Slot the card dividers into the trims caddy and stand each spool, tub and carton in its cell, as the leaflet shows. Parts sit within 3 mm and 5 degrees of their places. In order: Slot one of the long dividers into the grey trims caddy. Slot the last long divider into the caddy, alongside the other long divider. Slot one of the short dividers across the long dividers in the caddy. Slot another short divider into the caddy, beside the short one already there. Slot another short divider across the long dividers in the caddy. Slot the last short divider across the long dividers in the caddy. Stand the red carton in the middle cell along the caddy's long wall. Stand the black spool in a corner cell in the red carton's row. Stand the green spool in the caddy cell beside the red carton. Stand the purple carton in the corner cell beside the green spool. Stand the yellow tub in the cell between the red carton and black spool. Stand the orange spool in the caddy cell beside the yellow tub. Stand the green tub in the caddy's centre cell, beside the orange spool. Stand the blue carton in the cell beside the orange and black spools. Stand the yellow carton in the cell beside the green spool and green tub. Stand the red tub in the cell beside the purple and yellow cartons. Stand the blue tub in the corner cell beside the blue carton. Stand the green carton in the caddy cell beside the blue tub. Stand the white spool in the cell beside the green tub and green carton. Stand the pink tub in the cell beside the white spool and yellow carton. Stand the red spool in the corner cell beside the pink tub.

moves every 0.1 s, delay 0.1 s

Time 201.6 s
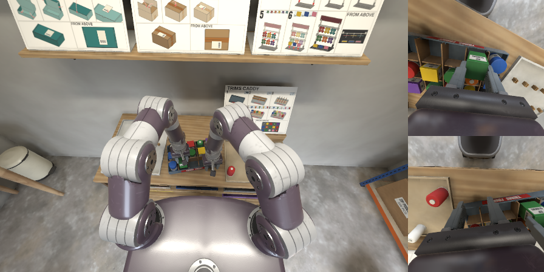C556 R508707337501600499402501482050e517583318 L466711351500600499402500481043e463589329

L500512498
L500507498
L500505499
hold
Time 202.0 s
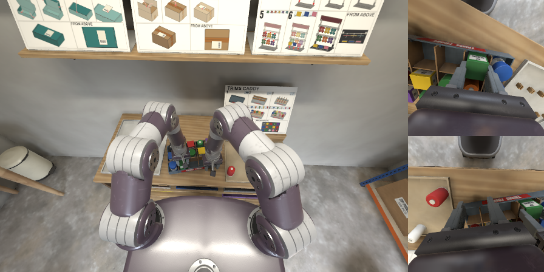C556 R508707337501600499402501482050e516583318 L466717350500600500402500481043e463593330

L501501500500500500510
L501500499500500500506
hold
hold
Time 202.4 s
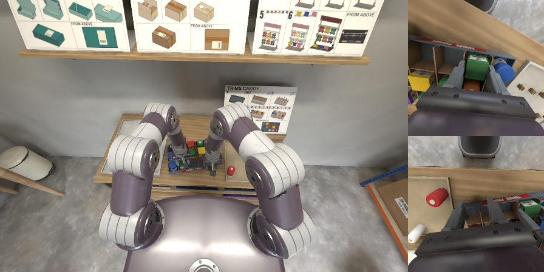C556 R508707337501600499402501482050e516583318 L466718351500600500402500481049e463593330

hold
L500499499
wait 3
R505499502500500500507 L500494499
R511499507 L500488499
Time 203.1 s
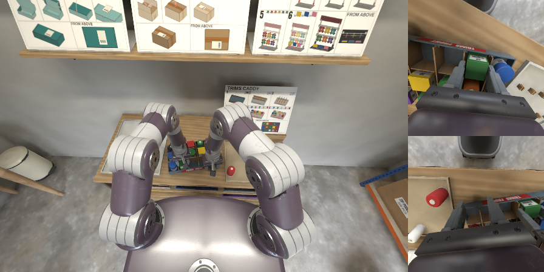C556 R509707337501600499402501482055e517583318 L466717351500600500402500481049e463593330

R521499514 L501480499
R530499519 L501474499
R539499525 L501477499
R544499530 L500484499
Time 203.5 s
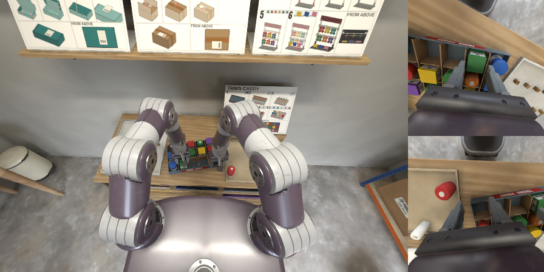C556 R520707345500600499402500482057e526584323 L466708351500600500402500481049e463584328

R546499532 L500492499
R547499531501500500500
R547499531 L500499499
R547498532
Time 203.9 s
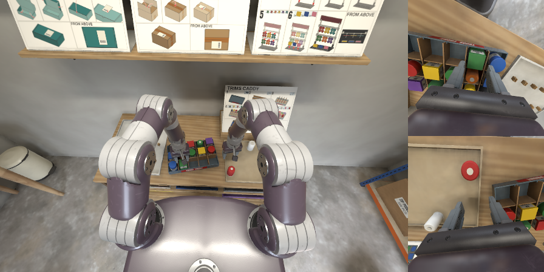C556 R539708358499600499402499482057e541587328 L466706350500600500402500481049e462583327

R546498532
R546498531 L500499499
R546499531
R545499531
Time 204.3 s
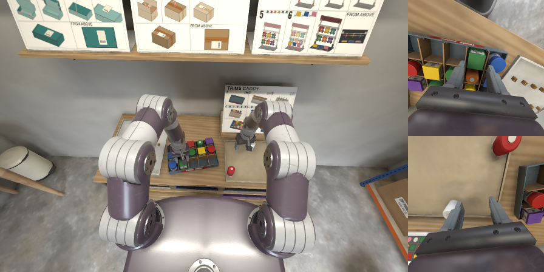C556 R559707372499600499402499482057e554593331 L466706350500600500402500481049e462583327

R542498528
R535498524
R525498517
R515499510
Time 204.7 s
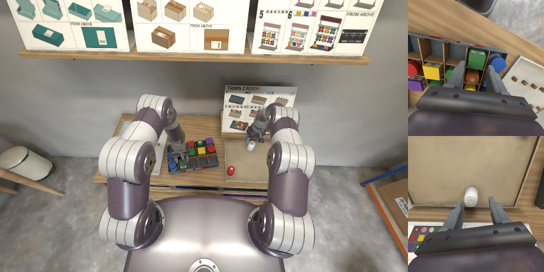C556 R572707381500600499402499482057e561600333 L466706350500600500402500481049e462583327

R507499505
hold
R499498500501500500500
hold
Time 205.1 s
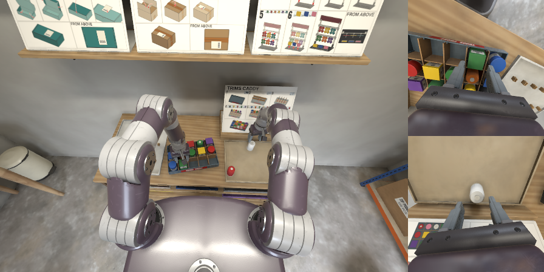C556 R575707383500600499402500482057e563603333 L466706350500600500402500481049e462583327

hold
R500499499
hold
L499499499
L498500499
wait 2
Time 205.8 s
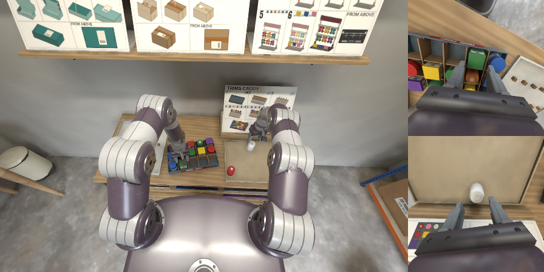C556 R575707383500600500402500482057e563602333 L466706350500600500402500481049e462583327

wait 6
R498499499
hold
hold
hold
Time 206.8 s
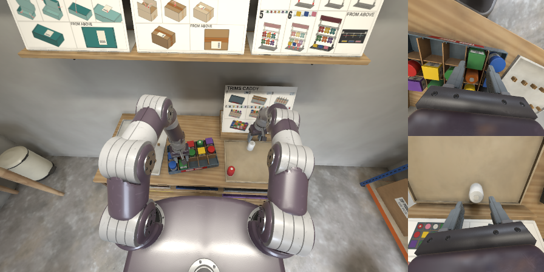C556 R575707383500600500402500482057e563602333 L466706350500600500402500481049e462583327

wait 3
R499504497
R499511496
R499517496
R499519498
R499518498
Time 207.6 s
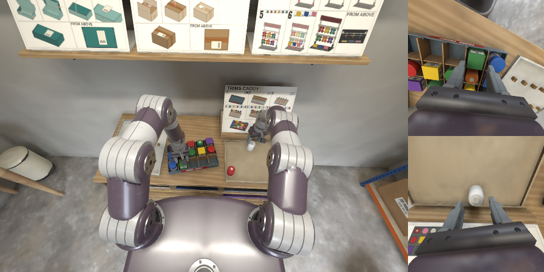C556 R575713382500600500402500482057e563608333 L466706350500600500402500481049e462583327

R500515499
R500508499
hold
hold
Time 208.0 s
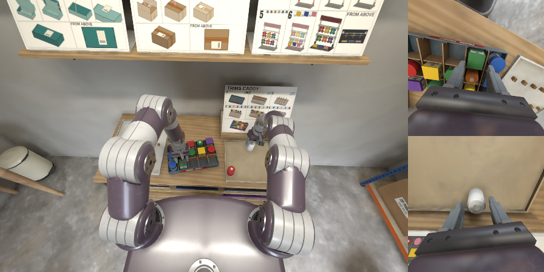C556 R575718382500600500402500482057e563612333 L466706350500600500402500481049e462583327

R499499498501499500473
hold
R500499499500500500500
hold
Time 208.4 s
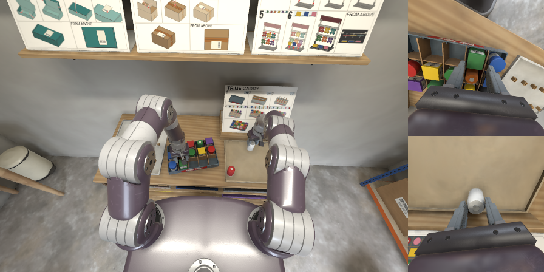C556 R575718382500600501402500482041e563612333 L466706350500600500402500481049e462583327

hold
hold
R499494499 L495499499
R499486499 L489499500
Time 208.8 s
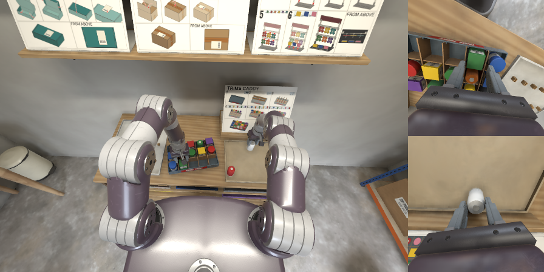C556 R575718382500600500402500482041e563611333 L465706350500600500402500481049e461583327

R499472499 L478499500
R499462498 L468499500
R499458498 L459499500
R497461497 L455499500
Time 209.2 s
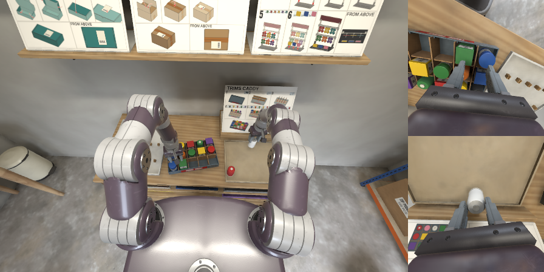C556 R575705382500600501402500482041e563598332 L453706351500600500402500482049e452583328

R492471496 L457500500
R485483494 L463500501500499500500
R473493490 L474499500
R462497487 L483499500
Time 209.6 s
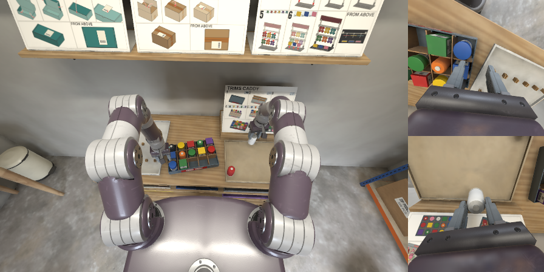C556 R569697380500600500402500482041e559590331 L438706351501600499402501481049e441583327

R452498483
R447499481 L497499499
R445499480
R446499480
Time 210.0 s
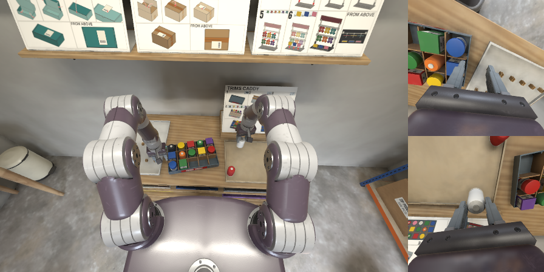C556 R548696373500600501402501482041e546584329 L436706351500600500402500481049e440583327

R445499480
R445499481
R445499481
R446499480
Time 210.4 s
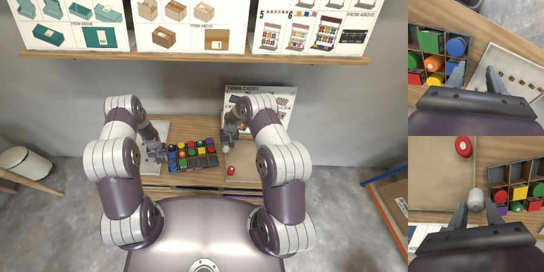C556 R525696366501600501402501482041e532581326 L436706351500600500402500481049e440583327

R446499480
R445499481
R445499481
R446499482
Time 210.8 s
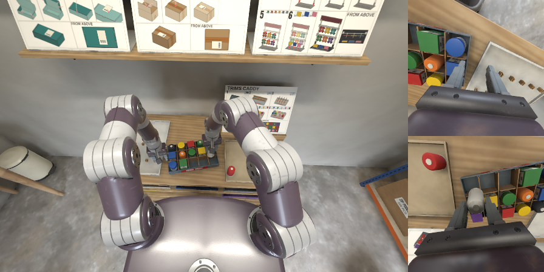C556 R502696358501600501402501482041e517581321 L436706352500600500402500481049e440583327

R451499484
R458499485499500500500
R471499489
R482499493500500501500
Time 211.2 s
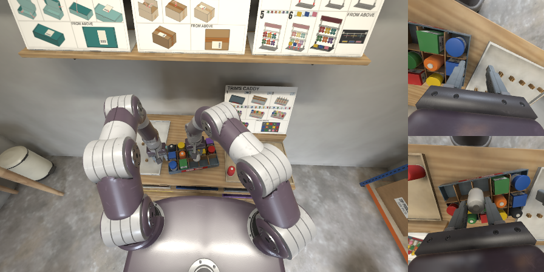C556 R485696353501600500402501482041e507583317 L436706352500600500402500481049e441583328

R492499497
R498499498
hold
hold
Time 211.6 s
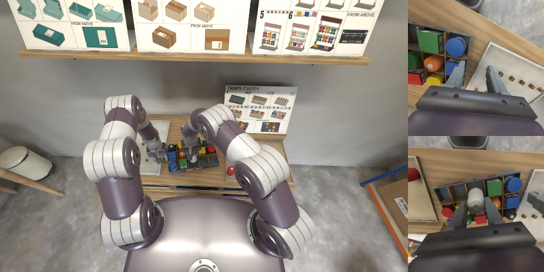C556 R482696352500600500402500482041e506583316 L436706352500600500402500481049e440583328

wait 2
R502499499 L502499499
hold
R502499500
hold
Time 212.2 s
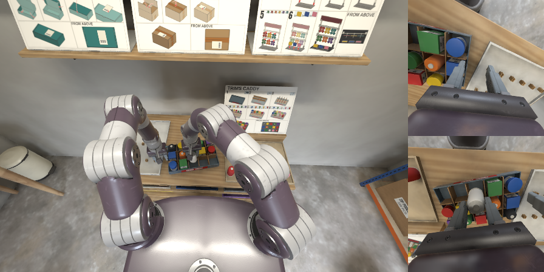C556 R483696352500600500402500482041e506583316 L436706352500600500402500481049e440583328

R501499499
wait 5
R501502499502500500500
R501506499504500501500
R501511498
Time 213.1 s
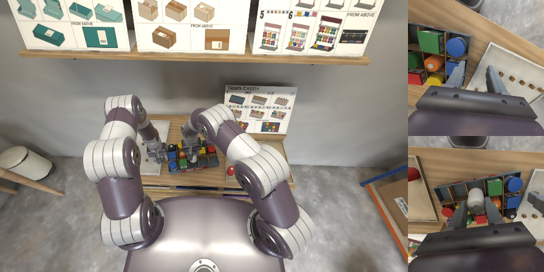C556 R483697352500600502402501482041e506583316 L436706352500600500402500481049e440583328

R502516498502500500500
R501524499
R501529500
R501529500
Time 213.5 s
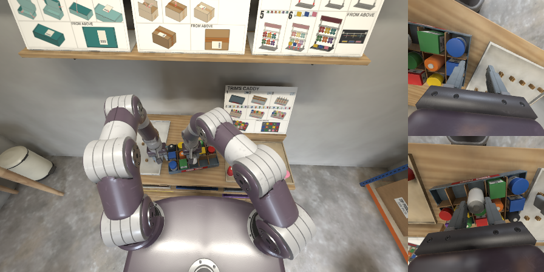C556 R483706352500600504402501482041e504591318 L436706352500600500402500481049e440583328

R501527499
R501520498
R501512498
R501507499
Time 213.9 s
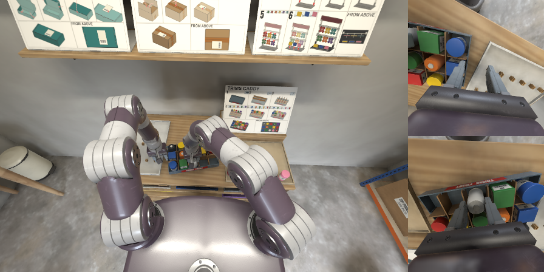C556 R483716352500600504402501482041e503599319 L436706352500600500402500481049e441583327

R501505499
R501503499
R501501499501500500510
R501501499501500500506
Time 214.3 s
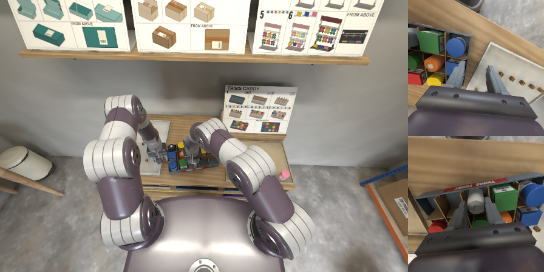C556 R483718352500600504402501482041e503601319 L436706352500600500402500481049e440583328

hold
hold
hold
hold
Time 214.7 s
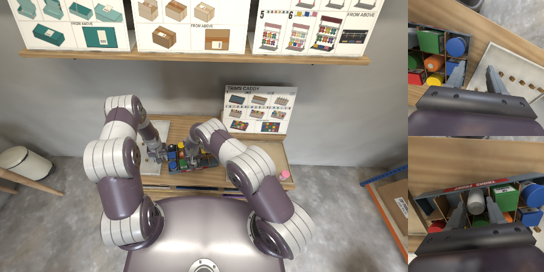C556 R483719352500600505402501482047e503601319 L436706352500600500402500481049e441583327

R501499499500500501460
R501498499500500501460
R501498499500500500490
R500498500500500500490
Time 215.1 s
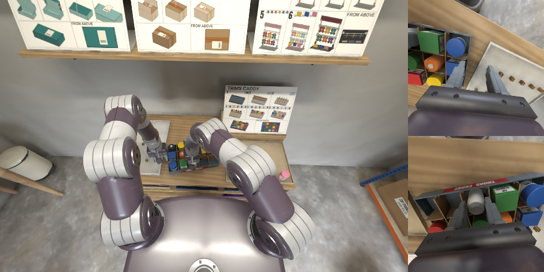C556 R483718352499600505402500482041e503600319 L436706352500600500402500481049e440583328

R500499499500500500490
R501499499
hold
hold
hold
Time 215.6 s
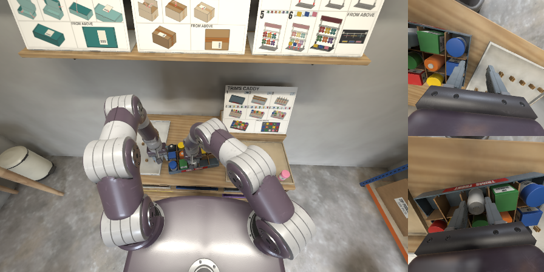C556 R483718352500600505402501482041e503601319 L436706352500600500402500481049e440583328

hold
R501498498
R500497497
hold
R500500498
R501502499500500500510
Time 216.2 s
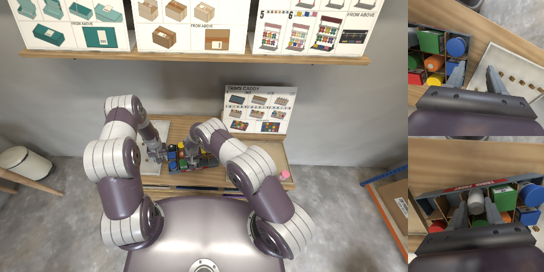C556 R482718351500600505402501482041e503600319 L436706352500600500402500481049e441583328

R501501499500500500506
hold
hold
hold
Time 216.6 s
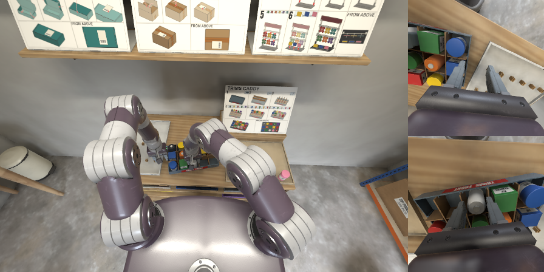C556 R483718351500600504402501482047e503601319 L436706352500600500402500481049e441583328

hold
R501493499
R501485499
R502477499
R504473499500500500513 L502498499500500500508
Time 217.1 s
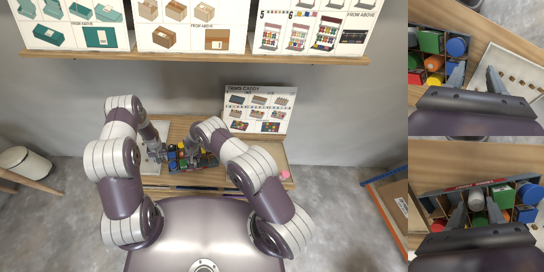C556 R483713351500600505402501482047e504596318 L436706352500600500402500481049e441583328

R513478498 L507498498
R524486497 L513499498
R538494496 L524499497
R549498496 L535499496
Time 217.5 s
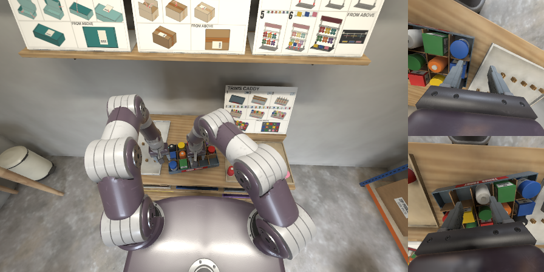C556 R492707351500600505402500482060e510588319 L442706351500600500402500481057e445583328

R556500495 L545499494500501500500
R559500495499500499500 L551499493
R559500494 L554499493
R559500494 L554499493
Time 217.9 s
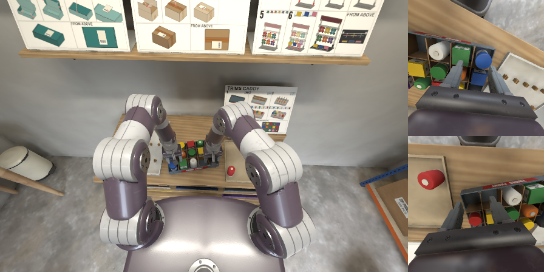C556 R515707349499600504402500482060e523584322 L461706349500600500402500481057e459582327

R559500495 L554499493
R558499495499501499500 L554499493
R555499495 L554499494
R551500495 L554499494500500500500
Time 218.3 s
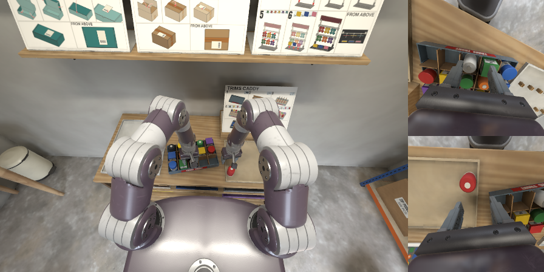C556 R538707347499600503402500482060e540582324 L484706347500600499402500481057e475583324

R548500494 L554499494
R546499492 L554499493
R549499490 L554499493
R552500488499500499500 L554499494
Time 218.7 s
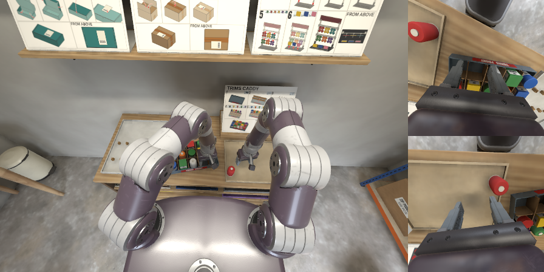C556 R558707344499600503402500482060e555582323 L507706345499600500402499481057e490586319

R555500487 L554499494
R556499486 L553499494501501499500
R557499486499500499500 L547500495
R557499486 L539500495
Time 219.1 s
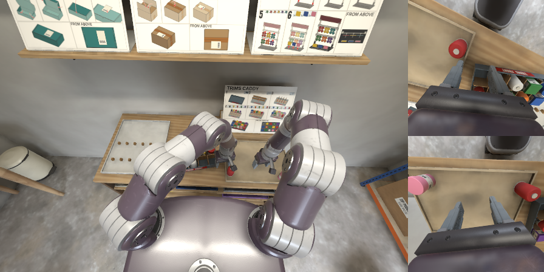C556 R581707339499600501402499482060e572582319 L528706342499600500402499482057e501591314

R556499486 L527499496
R555499487 L517499498
R550499487499500499500 L507499499
R544499490
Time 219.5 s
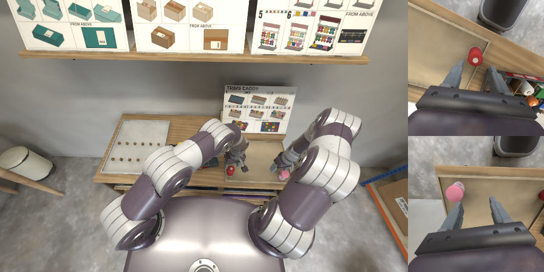C556 R603707333499600501402499482060e587584312 L536706342500600500402500482057e505594312

R532499492 L499499499
R520499495
R509498498
R503498499
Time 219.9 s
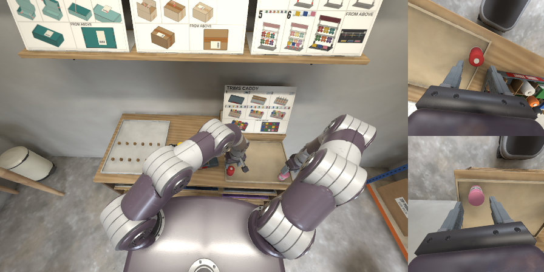C556 R613707331499600500402499482060e592586309 L536706342500600500402500482057e504594312

R500499499
hold
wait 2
R498499499 L498499499
R497498499
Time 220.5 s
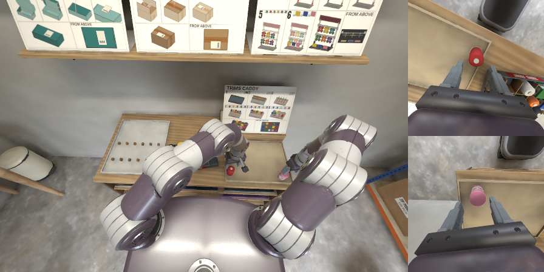C556 R613707331500600500402500482060e592586309 L537706342500600500402500482057e505594312

hold
L498499499
hold
hold
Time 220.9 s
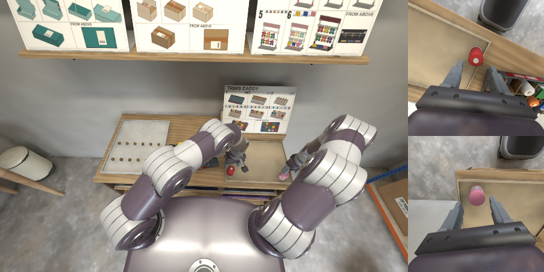C556 R613707331500600500402500482060e592586309 L536706342500600500402500482057e504593312

hold
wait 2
R498505500 L500505498
R497512501 L500512497
R497519501 L500518496
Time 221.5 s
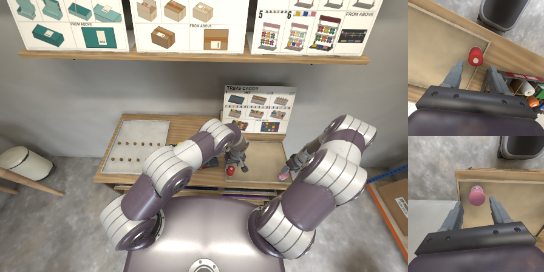C556 R613709331500600500402500482060e592588310 L536708341500600500402500482057e505596312

R498520502500500499500 L500520497
R498519500 L500520498
R499515500 L499516499500499499500
R499508499500500500500 L499509499
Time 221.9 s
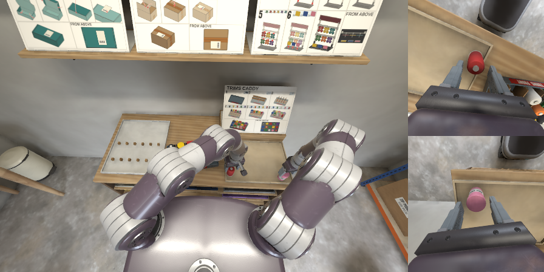C556 R612717332500600500402500482060e593595312 L537716340500600500402500482057e506603312

hold
hold
R499499499500500500473 L499498499500500500473
hold
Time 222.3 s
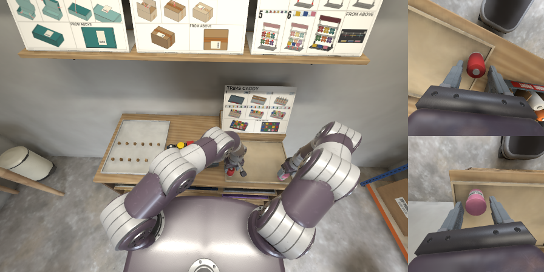C556 R612719332500600500402500482060e593596312 L537718341500600500402500481057e506604313

hold
L499500499
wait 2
R499494499 L499494499
R499486499 L499486499
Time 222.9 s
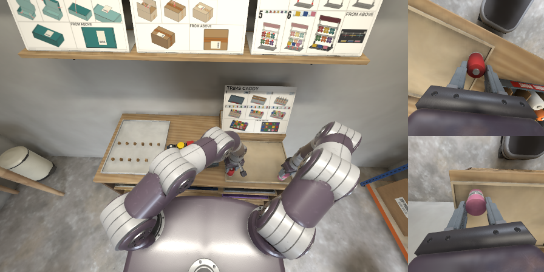C556 R612719332500600499402500482043e593596312 L537717341500600500402500481042e506603313

R499473499 L499473500
R498463499 L498463499
R498459499 L498459499
R497461499500500500500 L497462499
